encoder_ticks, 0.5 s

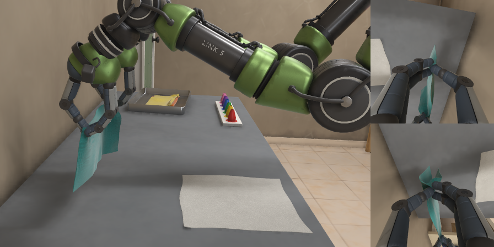R joints -13 35 80 -12 -69 -165, 743 -97 192, 13 0 -99, -99 5 -13, 0, tips 0 -5 142, 12 8 145, -12 6 144. L joints -13 35 80 -12 -69 -165, 742 99 191, 13 0 -99, 99 5 13, 0, tips 0 5 141, 12 -6 143, -12 -7 144. Torso joints 675. Base. Camera 547 741 397, 2 -96 -28, -100 -4 5
1903,2451,2958,1911,1260,176,0,0,-5,142,12,8,145,-12,6,144,1904,2446,2963,1914,1264,172,0,0,5,141,12,-6,143,-12,-7,144,675,0,0,2048

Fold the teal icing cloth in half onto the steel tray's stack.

1901,2450,2965,1910,1257,177,0,0,16,129,12,-10,136,-12,-10,136,1904,2444,2972,1910,1259,176,0,0,-14,130,12,8,136,-12,9,136,675,0,0,2048
